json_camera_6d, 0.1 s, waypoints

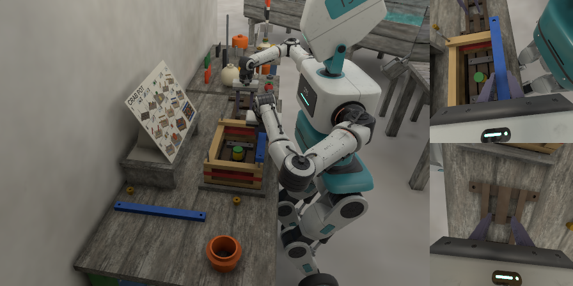R 157 -179 1669, 1 82 58, -99 -9 14, 56. L 195 -27 1279, 10 42 90, 98 11 -16, 31. Base. Camera 900, -1 -81 -58
{"right": {"position": [0.157, -0.179, 1.669], "rotation": [-0.169, 0.571, -0.804, -0.986, -0.091, 0.143], "gripper": 0.056}, "left": {"position": [0.195, -0.027, 1.279], "rotation": [0.162, -0.902, 0.399, 0.982, 0.108, -0.155], "gripper": 0.031}, "base": [0.000, 0.000, 0.000]}

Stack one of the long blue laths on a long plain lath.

{"right": {"position": [0.156, -0.179, 1.669], "rotation": [-0.172, 0.570, -0.803, -0.985, -0.091, 0.147], "gripper": 0.056}, "left": {"position": [0.197, -0.028, 1.280], "rotation": [0.153, -0.901, 0.406, 0.984, 0.098, -0.152], "gripper": 0.017}, "base": [0.000, 0.000, 0.000]}
